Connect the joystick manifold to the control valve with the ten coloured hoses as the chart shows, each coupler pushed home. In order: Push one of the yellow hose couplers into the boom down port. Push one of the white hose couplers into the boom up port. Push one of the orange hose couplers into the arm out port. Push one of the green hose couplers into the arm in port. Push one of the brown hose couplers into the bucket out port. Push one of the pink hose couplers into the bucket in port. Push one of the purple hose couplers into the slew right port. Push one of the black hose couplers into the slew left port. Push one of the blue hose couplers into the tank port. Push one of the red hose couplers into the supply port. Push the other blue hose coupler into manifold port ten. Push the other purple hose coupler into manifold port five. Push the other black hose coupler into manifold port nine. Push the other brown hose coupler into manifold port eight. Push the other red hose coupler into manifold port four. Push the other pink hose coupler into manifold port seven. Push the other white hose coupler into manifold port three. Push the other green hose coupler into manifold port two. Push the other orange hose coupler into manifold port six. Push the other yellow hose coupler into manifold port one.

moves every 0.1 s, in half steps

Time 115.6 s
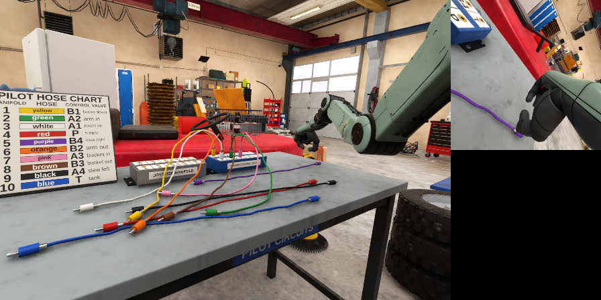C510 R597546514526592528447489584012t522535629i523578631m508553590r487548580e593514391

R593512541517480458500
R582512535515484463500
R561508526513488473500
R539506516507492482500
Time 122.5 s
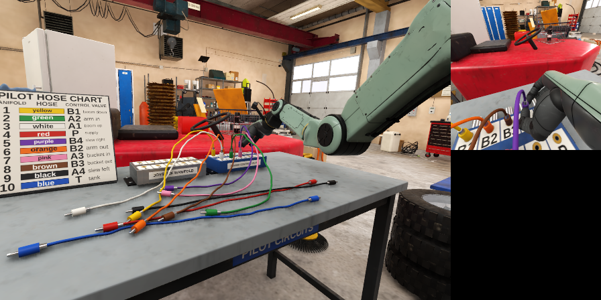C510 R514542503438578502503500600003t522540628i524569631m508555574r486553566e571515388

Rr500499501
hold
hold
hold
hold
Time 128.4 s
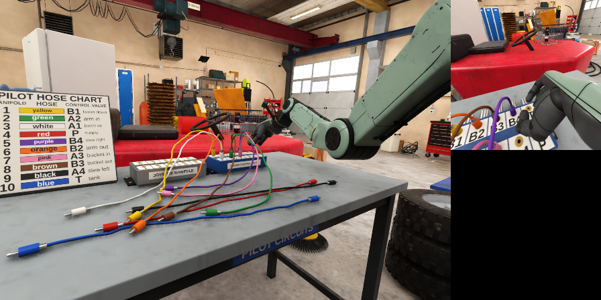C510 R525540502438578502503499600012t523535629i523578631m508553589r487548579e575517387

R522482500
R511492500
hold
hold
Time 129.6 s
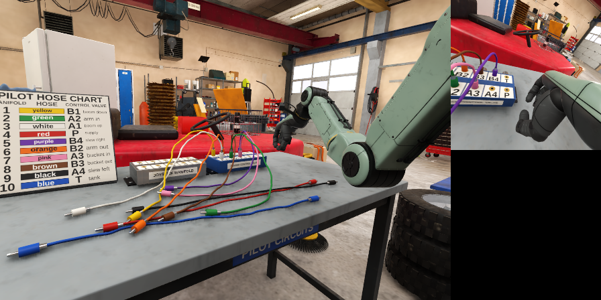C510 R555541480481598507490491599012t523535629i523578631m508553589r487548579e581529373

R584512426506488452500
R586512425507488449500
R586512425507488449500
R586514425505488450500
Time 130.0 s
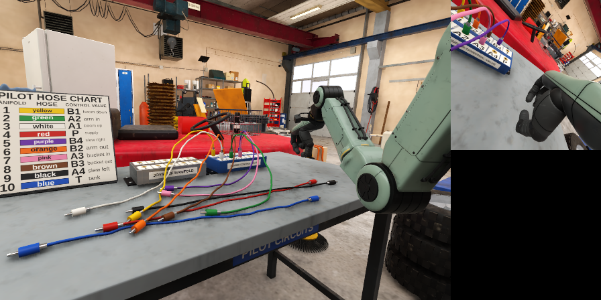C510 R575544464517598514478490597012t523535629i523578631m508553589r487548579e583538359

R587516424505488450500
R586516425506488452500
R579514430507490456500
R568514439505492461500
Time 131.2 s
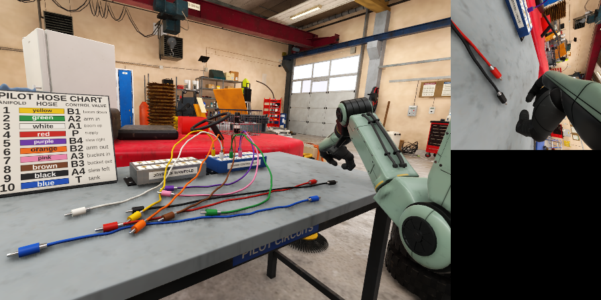C510 R601548443557578525464496593012t523535629i523578631m508553589r487548579e586546330

R487520499505500487500
R478534499509500479500
R473546498509500475500
R475548497510500476500
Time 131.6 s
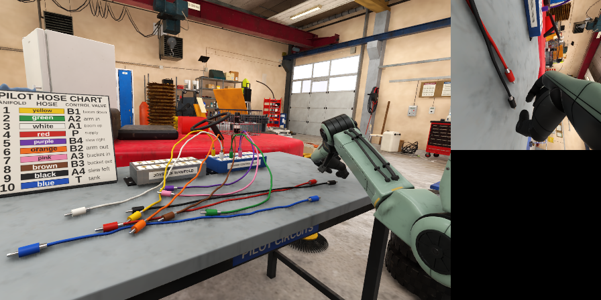C510 R597555443569566529464497593012t523535629i523578631m508553589r487548579e585547322

R482544499508498484500
R491534499503498492500
R499526498
R500518500
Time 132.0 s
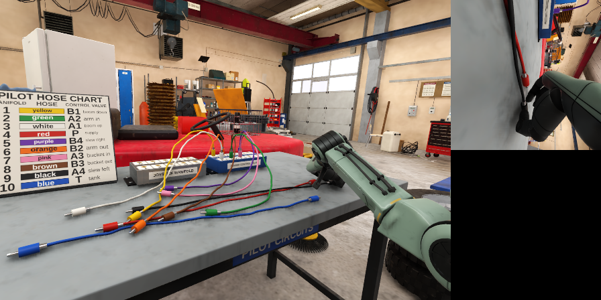C510 R595562443573561531463497593012t523535629i523578631m508553589r487548579e586547318

R500512500
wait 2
Rt501500500
hold
Rt501501500i500498500
Rt501505500i501495500
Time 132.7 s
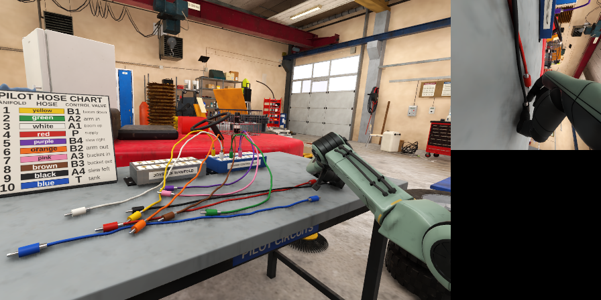C510 R595563443572562531463497593011t521535628i523577631m508553589r487548579e586547318

hold
Ri501495500
Ri501495500
Ri500495500
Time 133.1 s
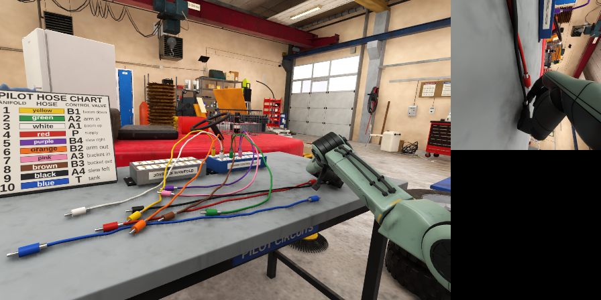C510 R595563443572562531463496593004t522540628i524573631m508553589r487548579e586547318

Rt500501500i500495500
Rt500498500i500499499
Rt501506497i502492496m500500499r500500498
Rt502515492i503485491m500500496r500500496
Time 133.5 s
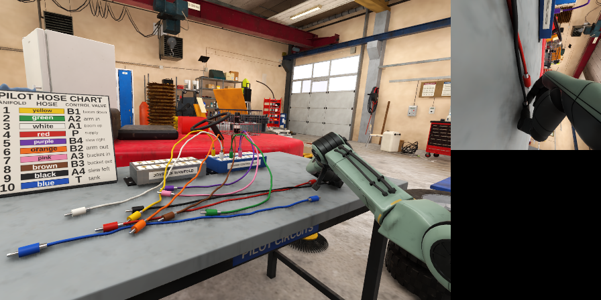C510 R595563443572562531463496593002t522540628i524570630m508553588r487548578e586547318

Rt503521489i504480488
Rm500500496r500500496
Rt503521489i504480488m500500496r500500497
Ri504479488m500500496r500500497
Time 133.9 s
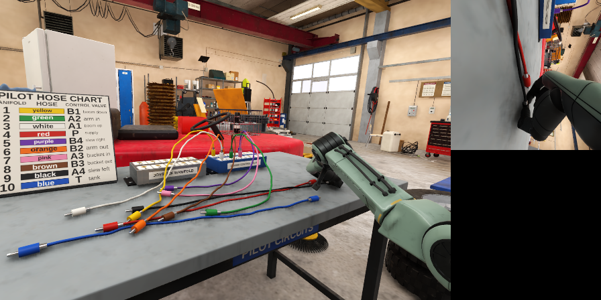C510 R595562443572562531463496593002t522541628i525571630m508553583r487548574e586547318

Rm500500496r500501497
Rm500500496r500501497
hold
Rm500500497r500501497
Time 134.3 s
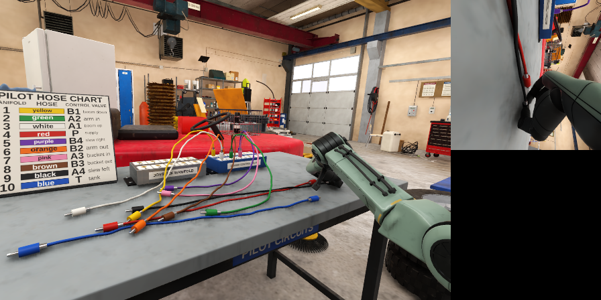C510 R595563443572562531463496593002t522541628i524570631m508553578r487549570e586547318

hold
Rm500501498r500501498
hold
R502504499r500502499
R502498499
R500488500
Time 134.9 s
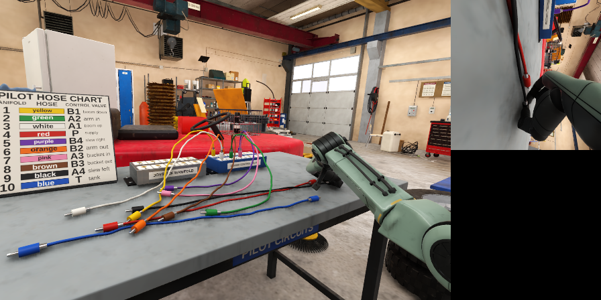C510 R595562443572562531463497593002t522541628i524570631m508554576r486552567e586548318

R492472506500502504500t503519489i504481488
R480458515497504514500t502515492i503484491m500501498r500500499
R462452529494504526500t501511495i502488494r500501498
R444452543492506538500t501510495i502489494r500500499
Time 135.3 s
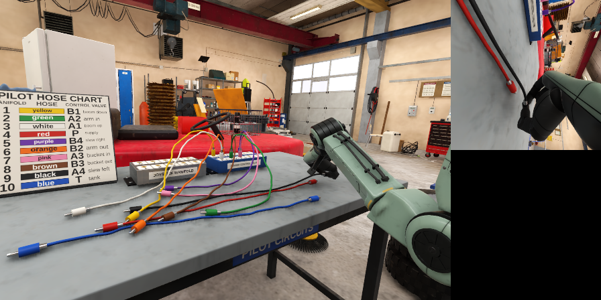C510 R590555446566570528466495594003t522541628i524570631m508555574r486552566e584547326

R427456554491510551500t502513494i503487493m500500501
R418460563489512561500t502515492i503485491r500499501
R415464566487512562500t502517491i503483490
R417464565487512562500t502519489i503481488
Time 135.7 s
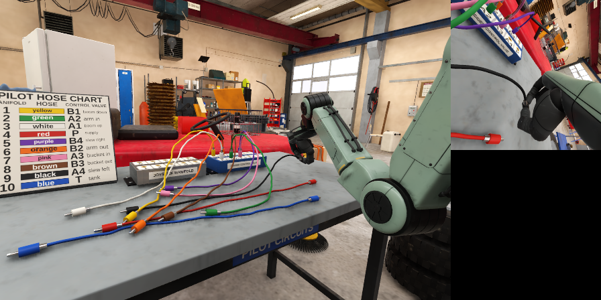C510 R571547459532593517477490597003t522541628i525570631m508555575r487552567e579541350

R416466564488510564500t503521488i504480487
R416468564490510565500
R417470565490512565500
R419472565490512563500
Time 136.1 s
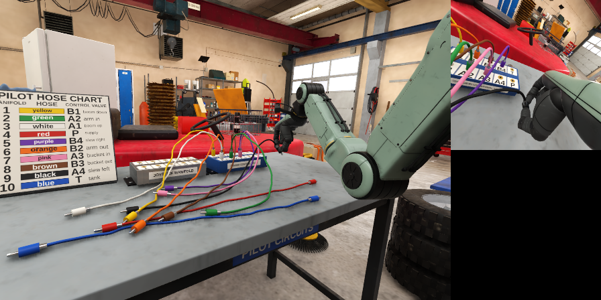C510 R550540473487599507490491599003t522541628i524570631m508555575r487552567e577532368

R418476563490512563500
R421482559491512560500
R431494548493510551500
R446510536496508536500
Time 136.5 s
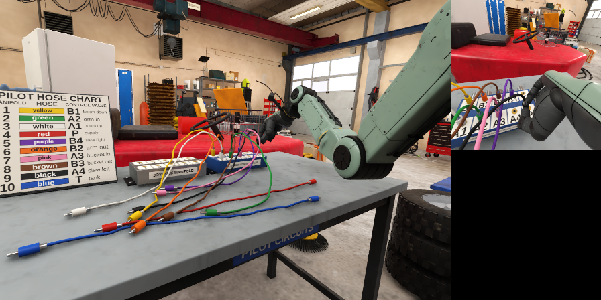C510 R531535486447585502500498600003t522541629i524570631m508555575r487552567e577526377

R461526521499506522500
R476534510501504513500
R486530504
R494522500
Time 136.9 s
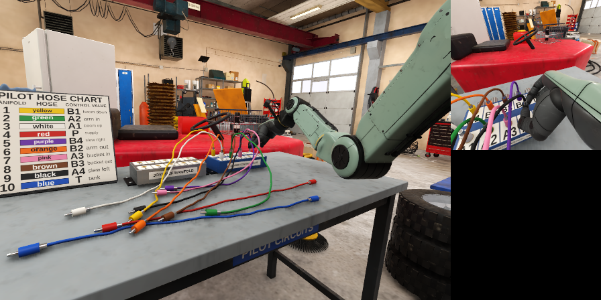C510 R524541489438578502503500600003t523541629i524570631m508555575r487552567e576526377

R497512499
Rt502518490i503483490
Rt502513493i503487493m500500498r500501499
Rt501509495i500491494
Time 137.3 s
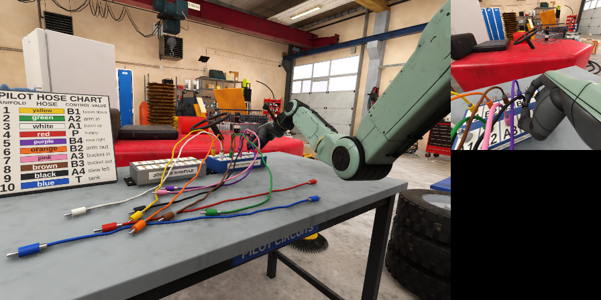C510 R523542489438578503503499600002t522541628i528569631m508555575r486552567e576526376

Rm500500499
Rm500500501r500500501
hold
hold
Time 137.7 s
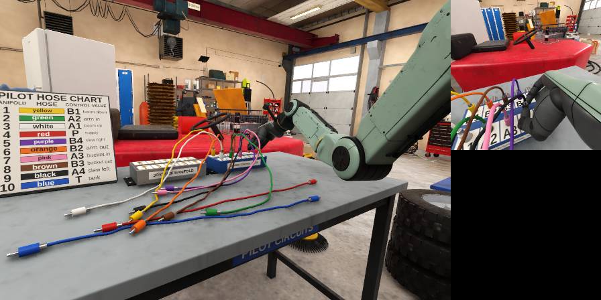C510 R523542489438578503503499600003t522540628i524570630m508555575r486552567e576527376

hold
hold
hold
hold
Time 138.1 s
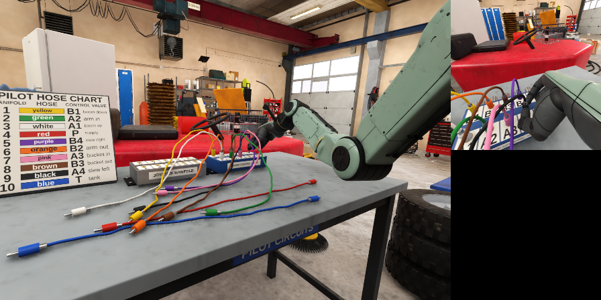C510 R523542489438578503503499600003t522540628i524570630m508555575r486552567e576527376

hold
R499504498
R501510497
R501516497
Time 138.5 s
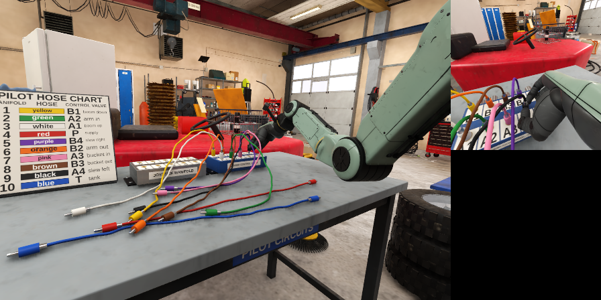C510 R523544489438578503503499600003t522540628i524570630m508555575r486552567e576527376

R501518497
R499516498
R500510500
R500506500
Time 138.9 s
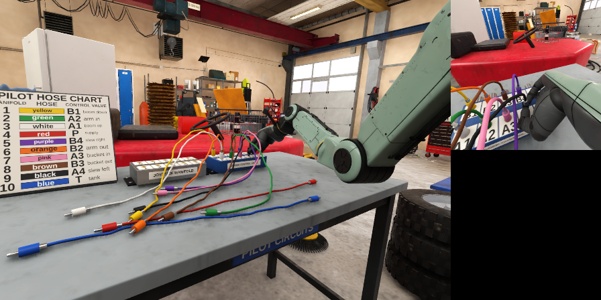C510 R524546489438578503503499600003t523540628i524570630m508555575r486552567e576528375

Rt501512495i502489495m500499501r500499500
Rt502514493i503487493
Rt502516492i503485492
Rt502519490i503482490
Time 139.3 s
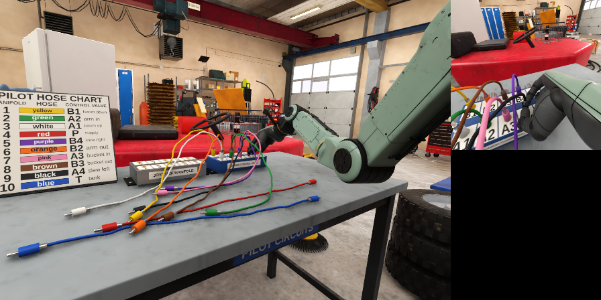C510 R524547488438578503503499600002t523540628i525570630m508554576r486552567e576528375

R498508501t503521488i503480488
R498512501
R498514501
R498518501
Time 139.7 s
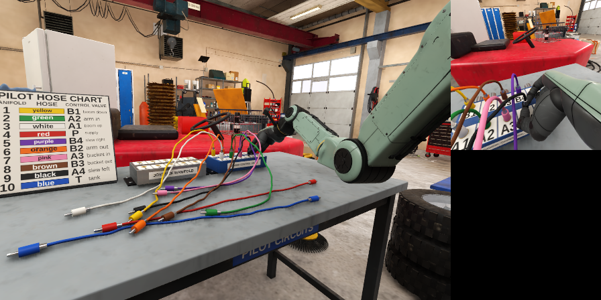C510 R524547489438578503503499600002t524540628i525569630m508554576r486552567e576528375

hold
hold
hold
hold
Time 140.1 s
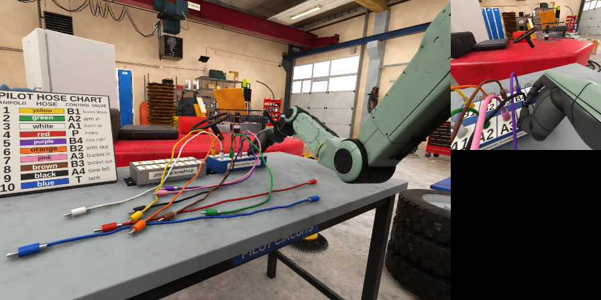C510 R524548489438578503503499600002t524540628i525569630m508554576r486552567e576528375

R497514499
R497516499t501523487i504480487
R497520499
R497524499
R497526499
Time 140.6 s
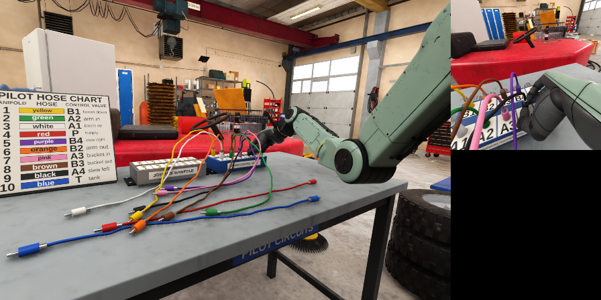C510 R524548489438578504503498600002t524540628i525569630m508554576r486552567e576528374

R497528499
R496530500
R496528500
R496524500
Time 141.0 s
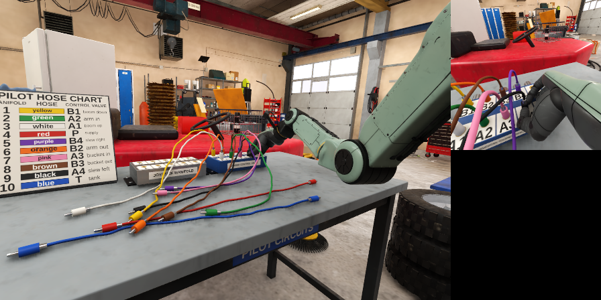C510 R524550489438578503503498600002t524540628i525569630m508554576r486551567e576528374

hold
hold
R497522499
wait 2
R497516499
R497508499
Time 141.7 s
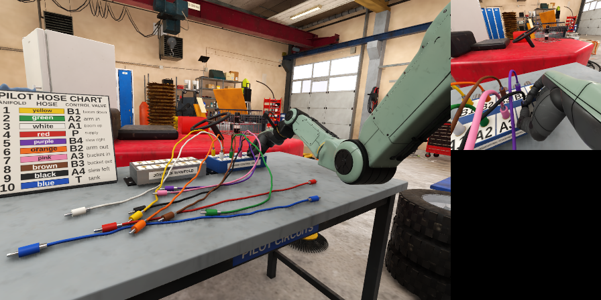C510 R524550489438578503503498600002t524540628i525569630m508554576r486551567e576528374

R498500501
R498494501
R498492501
Rt502522487i505479486
